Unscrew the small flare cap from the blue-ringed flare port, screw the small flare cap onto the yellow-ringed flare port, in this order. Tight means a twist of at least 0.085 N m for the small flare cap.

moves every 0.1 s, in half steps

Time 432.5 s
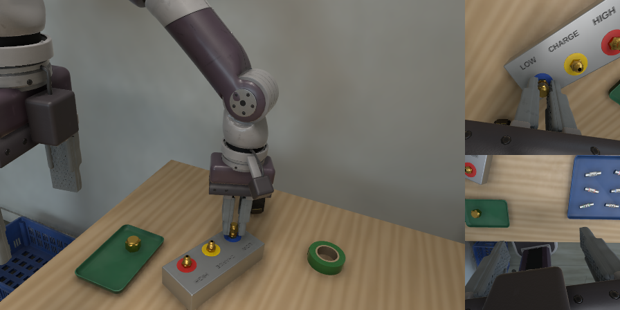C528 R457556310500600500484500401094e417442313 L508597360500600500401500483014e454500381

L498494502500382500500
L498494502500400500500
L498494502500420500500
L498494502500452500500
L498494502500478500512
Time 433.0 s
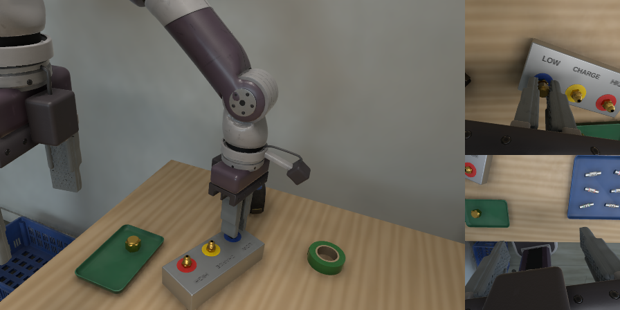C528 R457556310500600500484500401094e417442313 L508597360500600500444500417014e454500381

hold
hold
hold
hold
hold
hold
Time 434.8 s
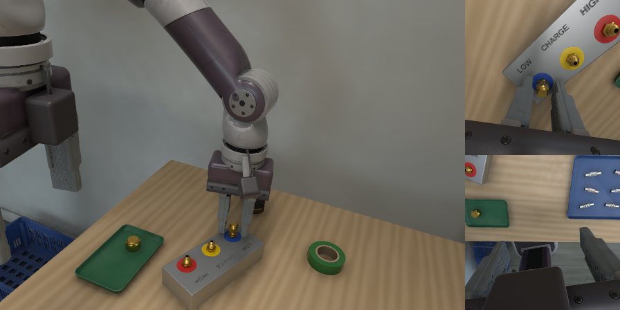C528 R457556310500600500484500401094e417442313 L508597360500600500403500524026e454500381

L498498500498622500500
L498498502500622500500
L498496502500622500500
L496496500500622500500
L496498500500622500500
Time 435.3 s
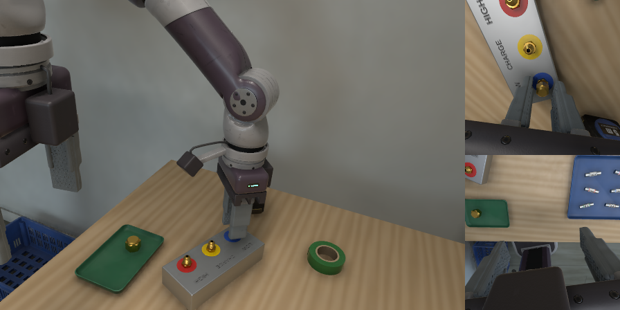C528 R457556310500600500484500401094e417442313 L508597360500600500480500598026e454500381

L498498502500620500500
L498498502498620500500
L498498502498622500500
L496498502500622498500
L498498502500622498500
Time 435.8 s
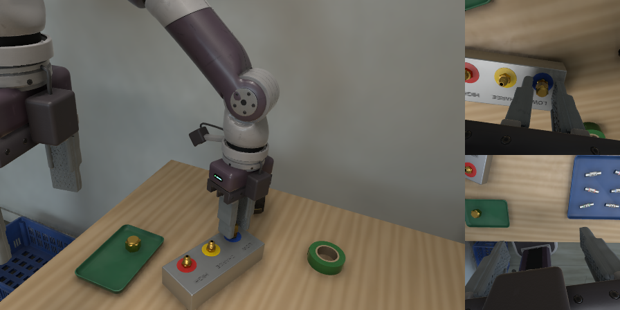C528 R457556310500600500484500401094e417442313 L508597360500600500580500560026e454500381

L498498500500620500500
L498498500500622500500
L496498502500624498500
L498498502498622498500
L498498502498618500500
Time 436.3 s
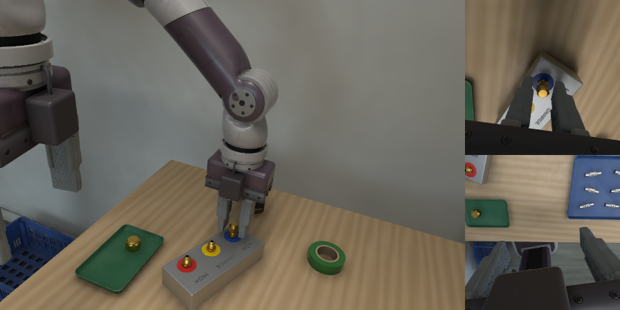C528 R457556310500600500484500401094e417442313 L508597360500600500589500454026e454500381

L498496502500600500500
L498498502500580498500
L498498500500548498500
L498498500500522500474
hold
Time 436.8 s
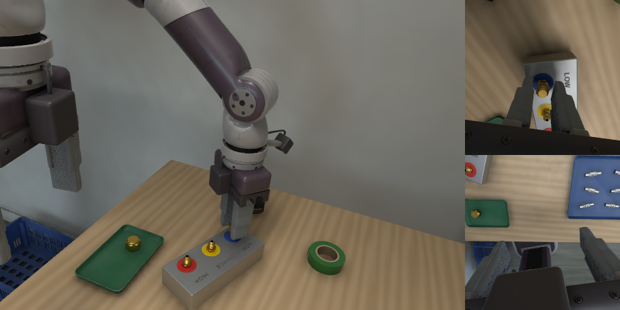C528 R457556310500600500484500401094e417442313 L508597360500600500547500411015e454501381

hold
hold
hold
hold
L498498502500450500500
L498498502500400500500
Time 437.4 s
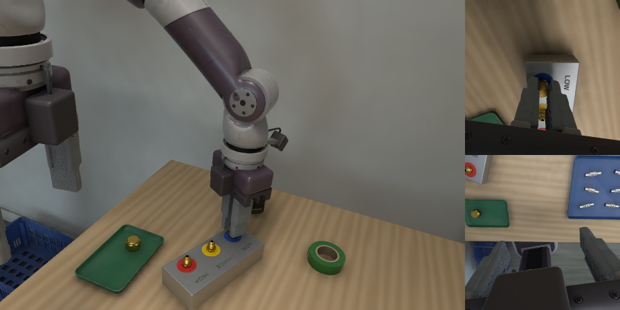C528 R457556310500600500484500401094e417442313 L508597360500600500566500425014e454501381

L498498502500380500500
L498498502500378500500
L498498502500378500500
L498498502500378502500
L498498502500378502500
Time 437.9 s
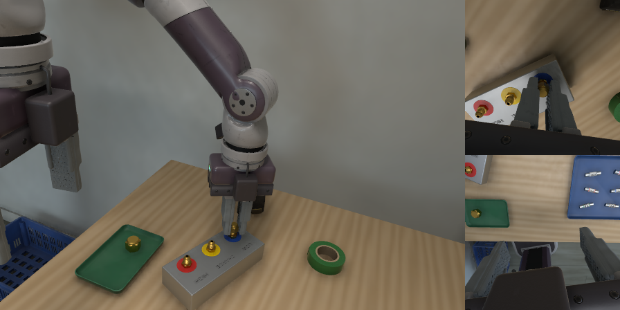C528 R457556310500600500484500401094e417442313 L508597360500600500596500527014e454500381

L498498502500378500500
L498498502500378500500
L498498502500378502500
L498498502500380502500
L498498502500380500500
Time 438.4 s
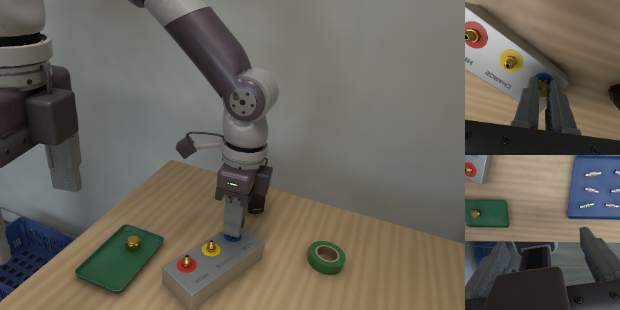C528 R457556310500600500484500401094e417442313 L508597360500600500518500598014e454501381

L498498502500378500500
L498498502500376502500
L498498502500376502500
L498498502500380500500
L498498502500380500500
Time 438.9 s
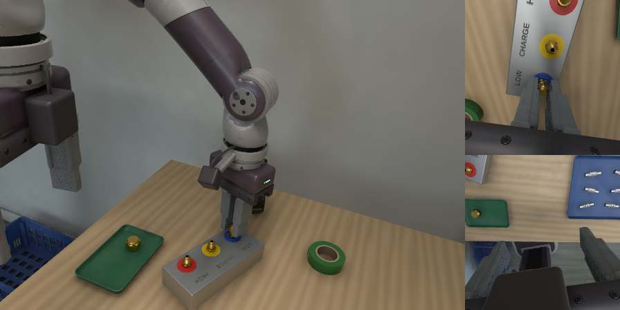C528 R457556310500600500484500401094e417442313 L508597360500600500419500559014e454501381

L498498502500378500500
L498498502502376500500
L498498502502378500500
L498498502500378500500
L498498502500382500500
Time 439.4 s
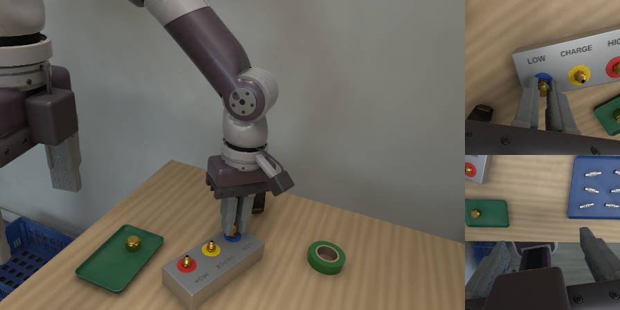C528 R457556310500600500484500401094e417442313 L508597360500600500412500452014e454500381

L498498502500398500500
L498498502500420500500
L498498502500454500500
L498498502500480500512
L498498502500494500500
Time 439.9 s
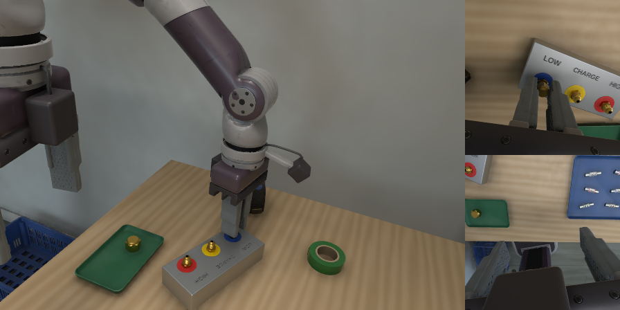C528 R457556310500600500484500401094e417442313 L508597360500600500446500416026e454500381

L498498502500498500500
hold
hold
hold
L498498500500550500500
L498498500500600500500
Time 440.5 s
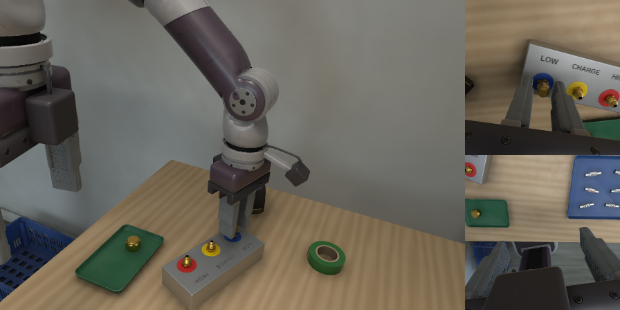C528 R457556310500600500484500401094e417442313 L508597360500600500428500431026e454500381

L496498500500622500500
L498496502498622500500
L498496502498622500500
L498498502500622500500
L496498502500622498500
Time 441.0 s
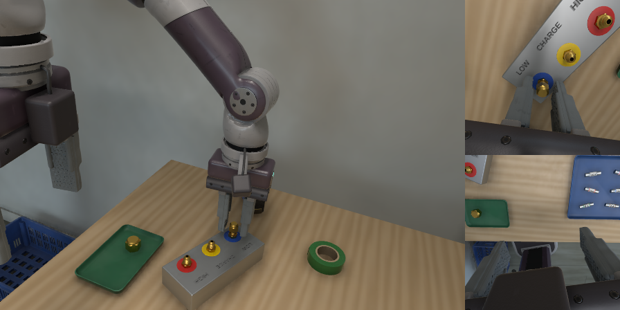C528 R457556310500600500484500401094e417442313 L508597360500600500406500535026e454501381

L498498502498622500500
L498498500500620500500
L496500502500622500500
L498496500500622500500
L498496502500622500500
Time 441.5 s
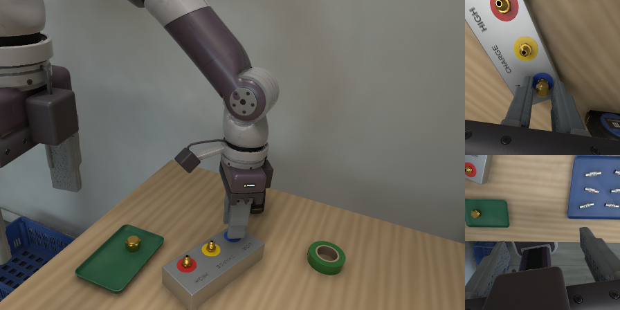C528 R457556310500600500484500401094e417442313 L508596360500600500491500600026e454501381

Re504502500 L498498502498622500500e504496498
L498498502498622500500
L498498502500620498500
L498498500500620498500
L496498500500622500500
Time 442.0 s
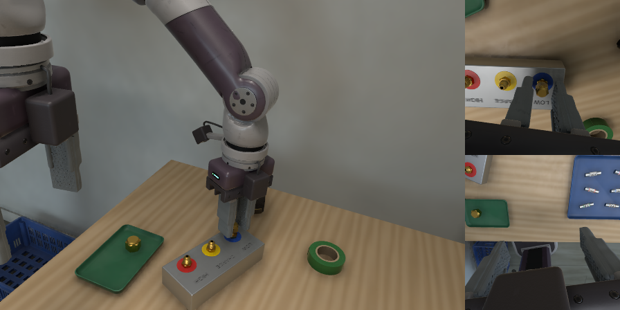C528 R457556310500600500484500401094e417442313 L508597360500600500586500552026e454499381

L496498502500624500500
L498498502500622498500
L498498502498622498500
L498498500500622500500
L498498502500618500500
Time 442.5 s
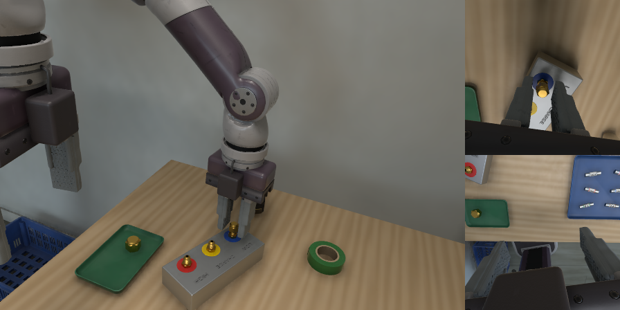C528 R457556310500600500484500401094e417442313 L508597360500600500584500445026e454500381

L498498502500602500500
L498498502498580498500
L498498500498548498500
L498496500500520500474
hold
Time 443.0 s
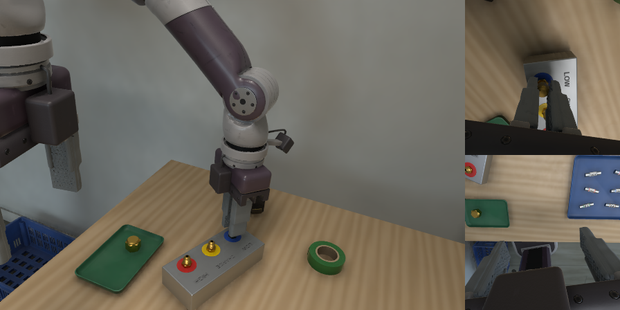C528 R457556310500600500484500401094e417442313 L508596360500600500546500411015e454500381

hold
hold
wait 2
L498498502500450500500
L498498502500400500500
L498498502500382500500
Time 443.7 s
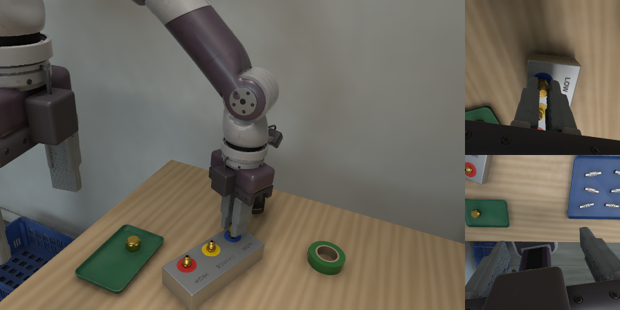C528 R457556310500600500484500401094e417442313 L508596360500600500574500433014e454500381

L498498502500380500500
L498498502500378502500
L498498502502378502500
L498498502502376500500
L498498502500378500500
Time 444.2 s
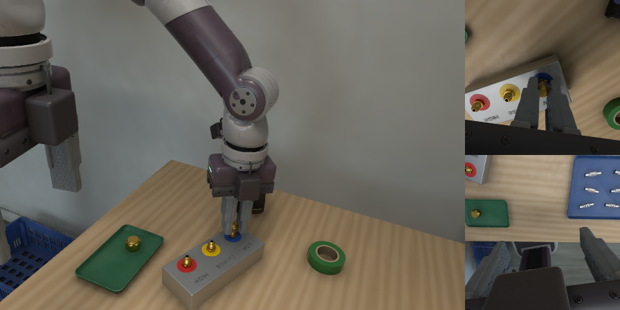C528 R457556310500600500484500401094e417442313 L508596360500600500593500537014e454500381

L498498502500378500500
L498498502500378500500
L498498502500378500500
L498498502500378502500
L498498502500378502500
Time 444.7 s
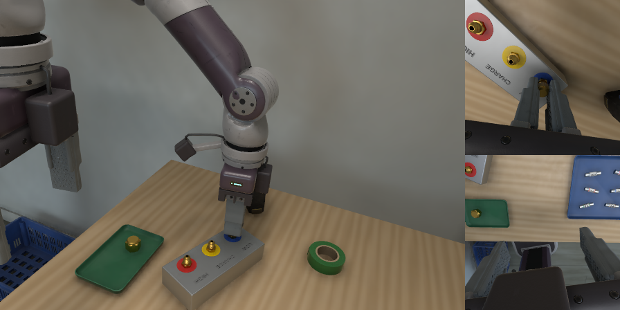C528 R457556310500600500484500401094e417442313 L508596360500600500506500600014e454500381

L498498502500378500500
L498498502500378500500
L498498502500378500500
L498498502500378500500
L498498502500378500500
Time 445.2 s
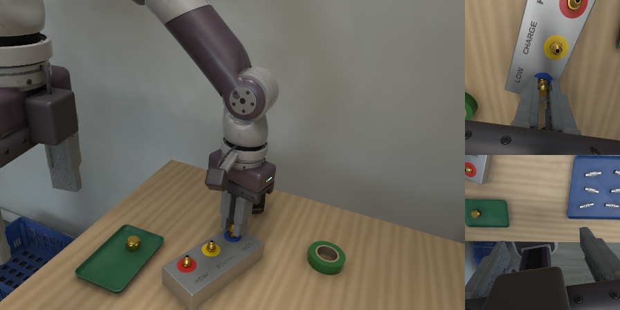C528 R457556310500600500484500401094e417442313 L508596360500600500413500548014e454500381

L498498502502378500500
L498498502502378502500
L498498502500378502500
L498496502500382500500
L498496502500398500500
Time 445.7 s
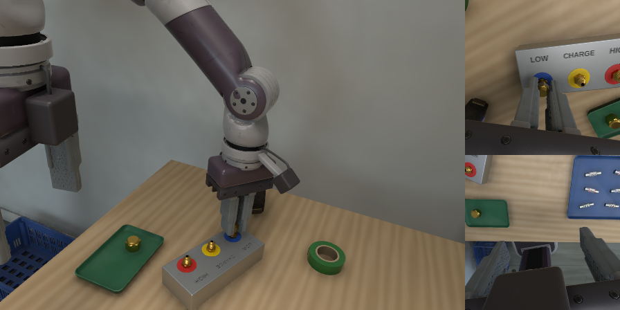C528 R457556310500600500484500401094e417442313 L508596360500600500418500443014e454500381

L498494502500422500500
L498494502500452500500
L498496500500478500500
L498498500
hold
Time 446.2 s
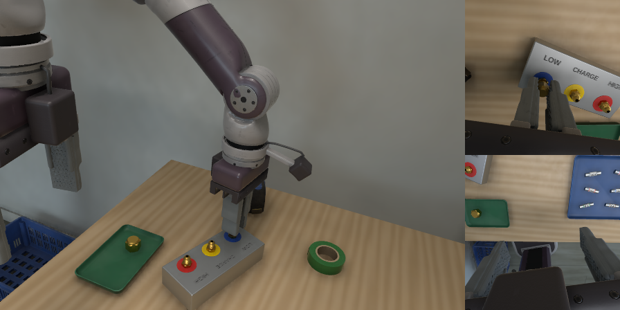C528 R457556310500600500484500401094e417442313 L508596360500600500447500415014e454499381

hold
L498488502
L496480502
L492478497500502500500
L487482491500504500500
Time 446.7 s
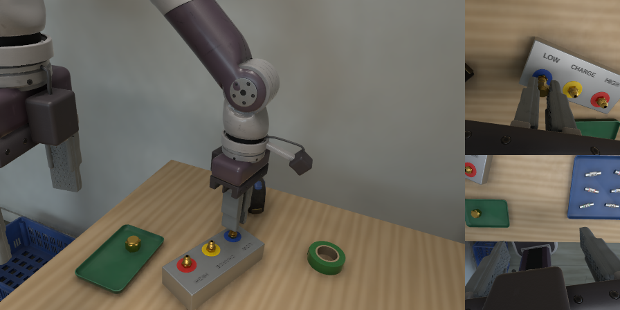C528 R457556310500600500484500401094e417442313 L507593360500600500446500416014e454496381

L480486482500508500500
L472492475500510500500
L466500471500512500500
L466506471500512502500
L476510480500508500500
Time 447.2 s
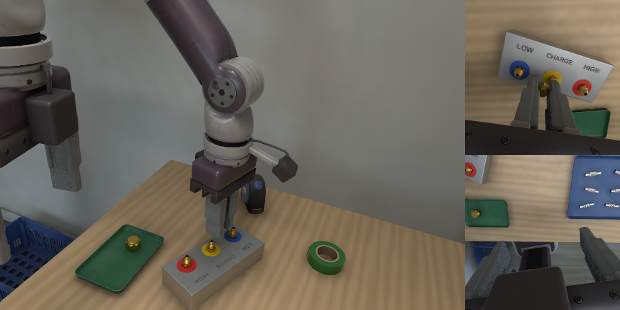C528 R457556310500600500484500401094e417442313 L501592353500600500439500421014e451492376

L485512489500504500500
L492508495500502500500
hold
hold
hold
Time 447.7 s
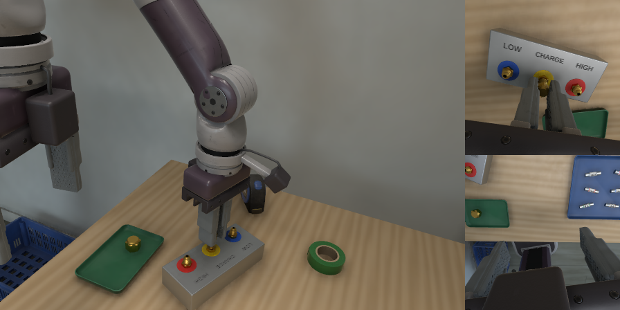C528 R457556310500600500484500401094e417442313 L499594352500600500437500422014e451493375

L498498500491500489500
L500498498484500480500
L500496502487500485500
L498496502
hold
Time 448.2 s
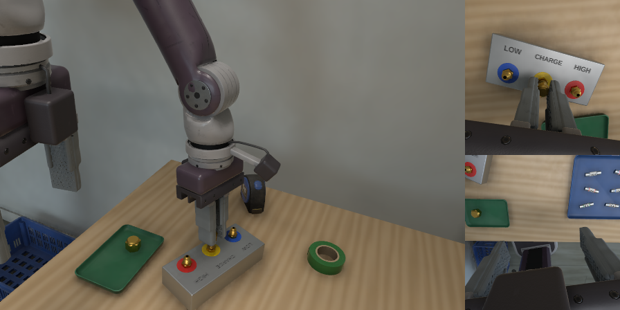C528 R457556310500600500484500401094e417442313 L499594351509599492437500422014e450487376

hold
hold
hold
L498500502
L498504502
L498506502
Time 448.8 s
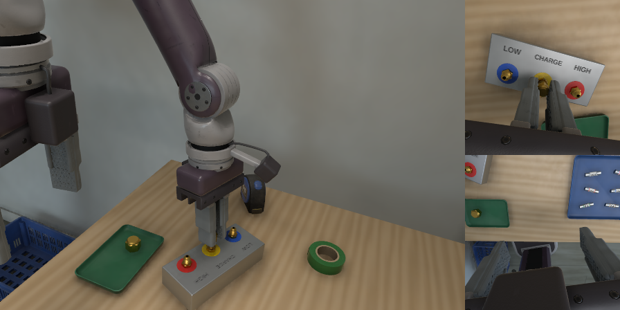C528 R457556310500600500484500401094e417442313 L499595351509599492437500422014e450488376

L498506502
L498504502
L498502502
hold
hold
hold
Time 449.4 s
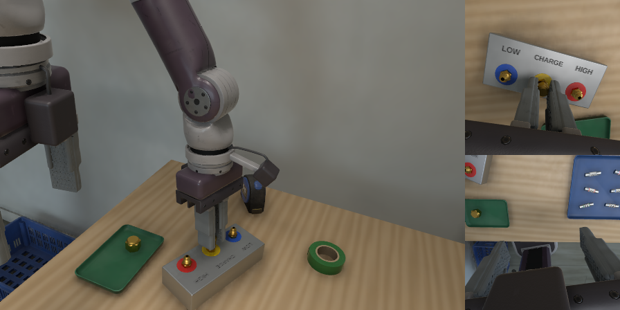C528 R457556310500600500484500401094e417442313 L499596351509599492437500422014e450489376

L498500502500524500500
L498500502500546500500
L498500502500556500500
L498500502500558500500
L498500502500558498500
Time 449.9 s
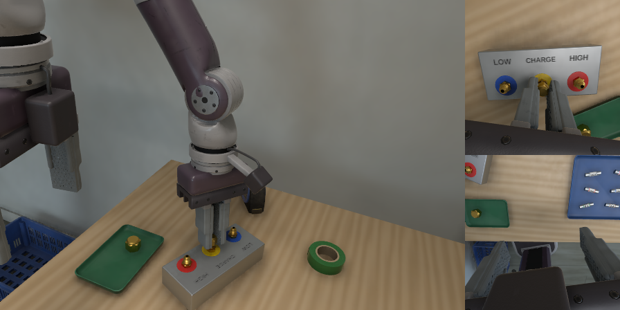C528 R457556310500600500484500401094e417442313 L499596351505599490413500451014e451490377

L498500502500558498500
L498500502500556500500
L498500502500556500500
L498500502500556500500
L498500502498552500500
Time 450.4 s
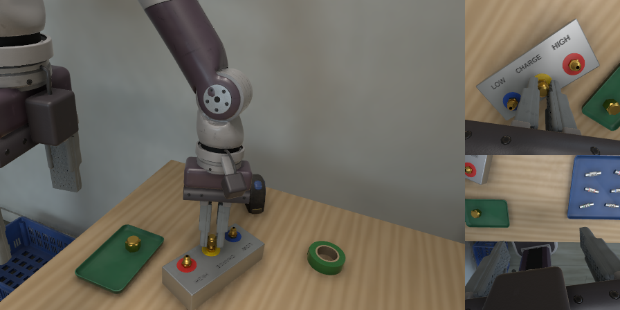C528 R457556310500600500484500401094e417442313 L499596351500599488400500501014e452492378

L498500502498534500500
L498500502500514500500
hold
hold
L498500502500500500512
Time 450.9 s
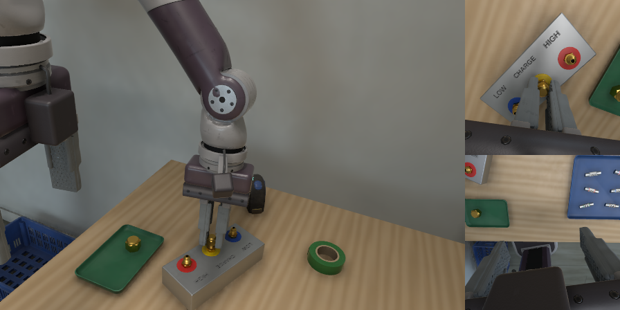C528 R457556310500600500484500401094e417442313 L499596351498599488401500516014e452494379

hold
hold
hold
hold
hold
L498498500506500499500
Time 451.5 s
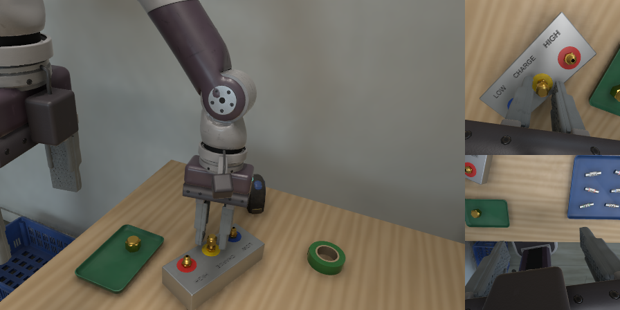C528 R457556310500600500484500401094e417442313 L499596351498599488401500516026e452494379

L498498502512492497500
L498498502516456499500
L498496502516416501500
L498498502512396501500
L498498502506394501500
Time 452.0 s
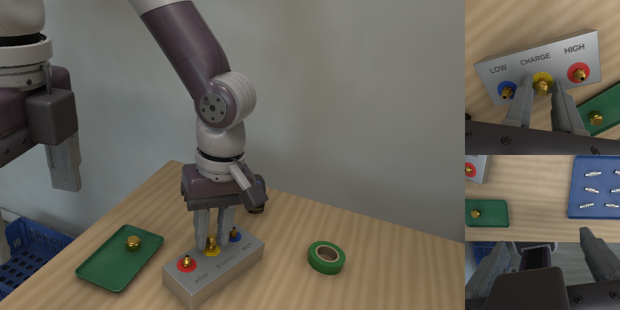C528 R457556310500600500484500401094e417442313 L499597352499600500410500457026e451495375

L500498500500412500500
L500498500500432500500
L498498502500460500500
L498498502500482498474
L498498502500494498500
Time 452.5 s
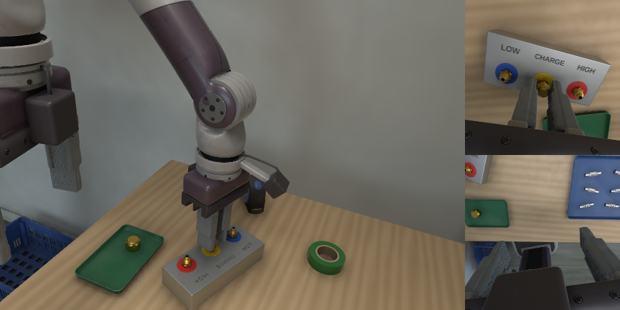C528 R457556310500600500484500401094e417442313 L499596351500600500437500422014e451495375

hold
hold
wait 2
L498498502500550500500
L498498502500600500500
L498498502500620500500
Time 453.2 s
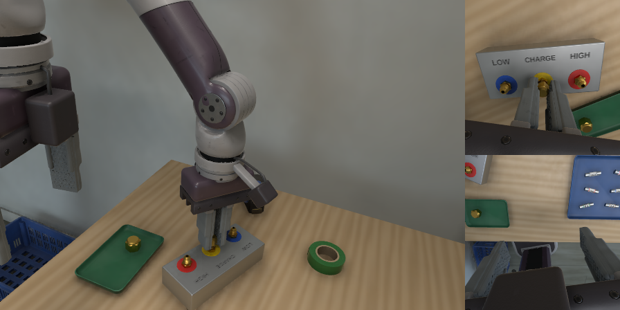C528 R457556310500600500484500401094e417442313 L499596351500600500409500459014e450495375

L498498502500620500500
L498498502500622500500
L498498502498624500500
L498498502498622500500
L498498502500622500500
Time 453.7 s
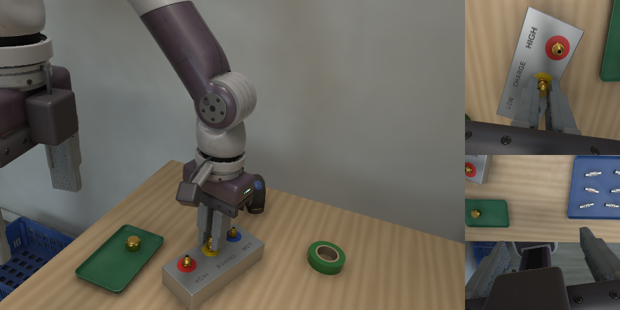C528 R457556310500600500484500401094e417442313 L499596351500600500423500564014e450495375

L498498502500622498500
L498498502500622498500
L498498502500622500500
L498498502500624500500
L498498502500620500500
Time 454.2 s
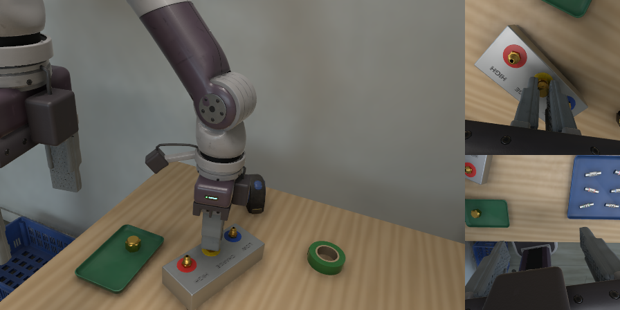C528 R457556310500600500484500401094e417442313 L499597351500600500525500597014e450495375

L498498502500622500500
L498498502498622500500
L498498502498622500500
L498498502500622498500
L498498502500622498500
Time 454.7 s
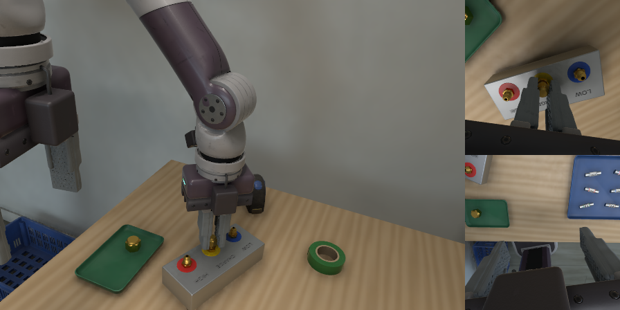C528 R457556310500600500484500401094e417442313 L499597351500600500598500519014e450495375

L498498502500622500500
L498498502500622500500
L498498502498622498500
L498498502498620498500
L498498502500600500500
